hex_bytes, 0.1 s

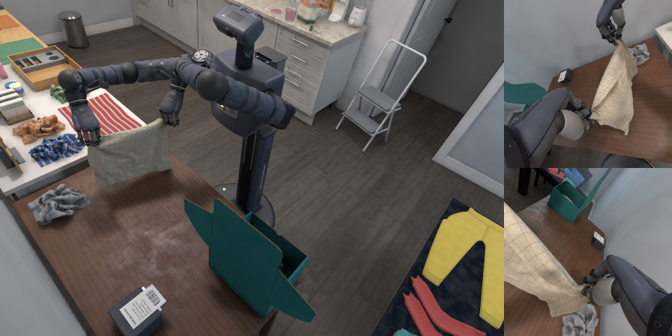R -494 779 845, -5 100 -6, 61 -2 -79, 0, tips 14 41 124, 22 50 125, 6 51 125, -12 47 122, -27 49 110. L -257 768 980, -5 100 2, 30 0 95, 0, tips 15 -43 121, 21 -48 125, 5 -41 122, -12 -47 122, -28 -49 109. Base. Camera 1057, 8 71 70, 99 -11 0

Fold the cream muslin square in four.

7F08A18727F87EA800FFF80080080080080080080080080080080080080080080078B794869800800800FFF800800800800800800800800800800800800800800800800800800
